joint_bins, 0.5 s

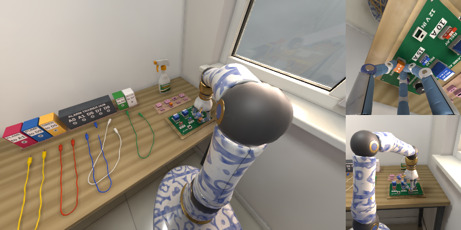R joints 22 2 0 113 1 64 -42, 394 -133 915, 2 0 -100, 94 33 2, 8, tips 0 -23 146, 4 4 145, -6 3 145. Torso joints 374. Camera 16 130 1398, 66 -19 -73, -27 -96 0

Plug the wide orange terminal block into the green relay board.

128 127 128 126 128 131 128 13 128 107 138 151 142 148 105 141 147 128
